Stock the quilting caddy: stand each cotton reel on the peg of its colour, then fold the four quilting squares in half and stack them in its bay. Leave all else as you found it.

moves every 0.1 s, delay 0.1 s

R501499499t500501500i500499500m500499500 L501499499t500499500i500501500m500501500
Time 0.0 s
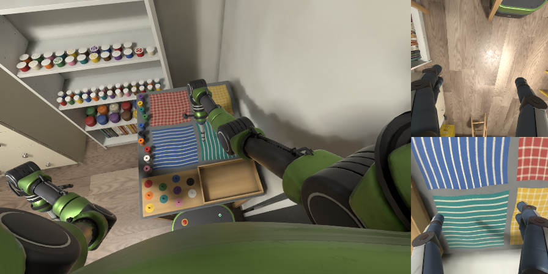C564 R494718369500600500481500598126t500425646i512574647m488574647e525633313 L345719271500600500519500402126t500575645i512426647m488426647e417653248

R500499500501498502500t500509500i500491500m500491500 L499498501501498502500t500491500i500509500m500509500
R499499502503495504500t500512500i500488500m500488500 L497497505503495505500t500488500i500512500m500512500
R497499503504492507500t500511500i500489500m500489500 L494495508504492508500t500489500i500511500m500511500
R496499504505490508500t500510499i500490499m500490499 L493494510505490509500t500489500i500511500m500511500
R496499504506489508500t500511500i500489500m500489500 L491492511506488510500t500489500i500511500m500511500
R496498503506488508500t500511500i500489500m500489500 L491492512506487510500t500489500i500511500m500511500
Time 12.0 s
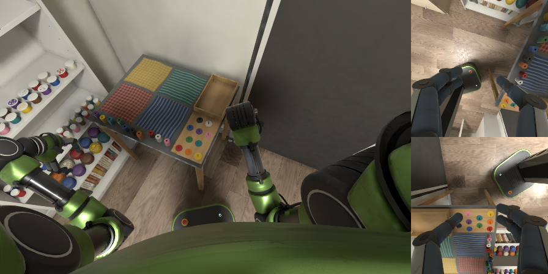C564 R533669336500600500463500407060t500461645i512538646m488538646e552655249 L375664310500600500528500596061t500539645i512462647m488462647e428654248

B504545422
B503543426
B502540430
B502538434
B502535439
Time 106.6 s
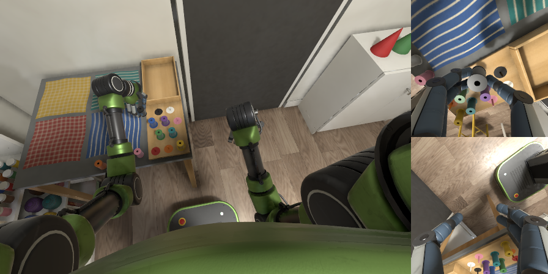C564 R529669341500600500467500405060t500461645i512538646m488538646e552655254 L426674374500600499541501591022t500519645i512480647m488480646e434647276

L535506536
L523512524500503499500
L512516512
L505513504
L501508500501500500500t500487496i500514496m500511497
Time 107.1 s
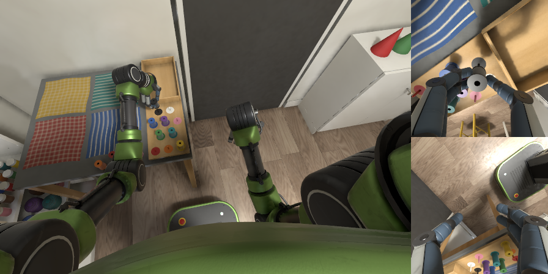C564 R529669341500600500467500405060t500461645i512538646m488538646e552655254 L437678386500600499546501589022t500519645i512480647m488480646e437641286

Lt500488496
hold
L500499499
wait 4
L499499498
hold
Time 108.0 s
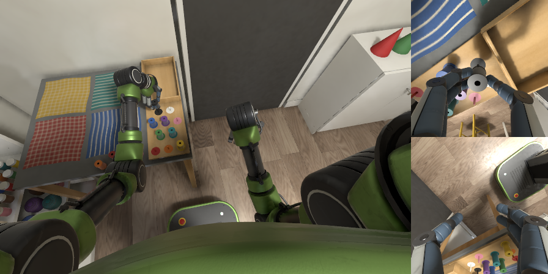C564 R529669341500600500467500405060t500461645i512538646m488538646e552655254 L437680386500600500545500589023t500519645i512480647m488480646e437642286

hold
L500499499
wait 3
L500500499
L500502499
L500504499
L500506499
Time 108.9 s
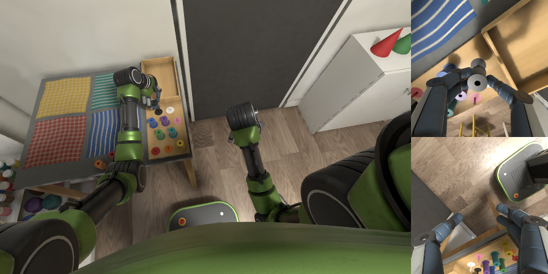C564 R529669341500600500467500405060t500461645i512538646m488538646e552655254 L437680386500600500545500589023t500519645i512480647m488480646e437642286

L500506499
L500507499
L500507499
L500507499
L500506499
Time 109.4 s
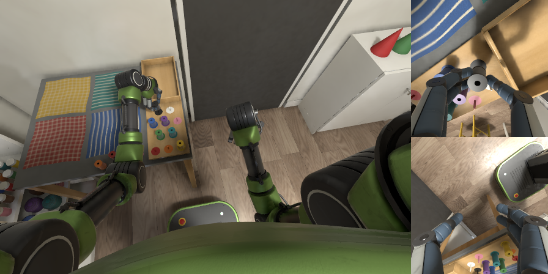C564 R529669341500600500467500405060t500461645i512538646m488538646e552655254 L437683386500600500545500589023t500519645i512480647m488480646e437642285

L501506499
L501507499
L501507499
L500507499
L500507499
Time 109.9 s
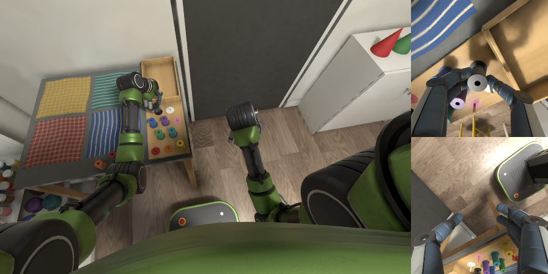C564 R529669341500600500467500405060t500461645i512538646m488538646e552655254 L437687386500600500545500589023t500519645i512480647m488480646e437642285

L500507499
L500507499
L500507499
L500507499
L500506499
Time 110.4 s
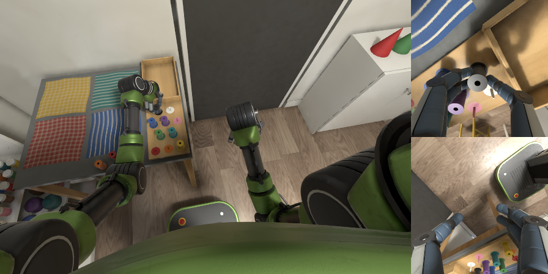C564 R529669341500600500467500405060t500461645i512538646m488538646e552655254 L437689386500600500545500589023t500519645i512480647m488480646e437643284

L500505499
L500504499
L500504499t500486495i500515494m500513495
L500499499t500484494i500516494m500514495
hold
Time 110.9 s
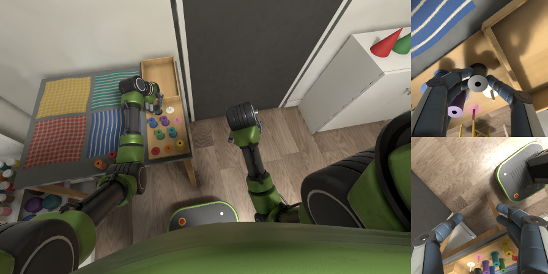C564 R529669341500600500467500405060t500461645i512538646m488538646e552655255 L437691386500600500545500589022t500520645i512481647m488480646e437643285

Lt500483494
hold
hold
hold
Lt500491497i500509497m500507498
Lt500499500i500501500m500501500
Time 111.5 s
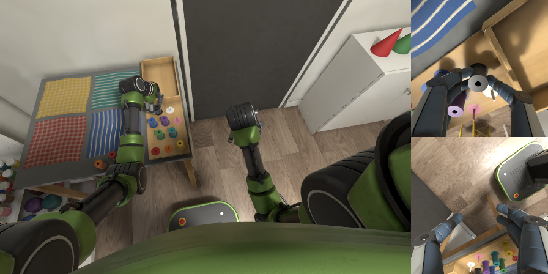C564 R529669341500600500467500405060t500461645i512538646m488538646e552655254 L437691386500600500545500589022t500520645i512481647m488480646e437643284

Lt500501500i500499500m500499500
Lt500502500i500497500m500497500
Lt500503500i500496500m500497500
Lt500507500i500493500m500493500
Lt500511500i500490500m500490500
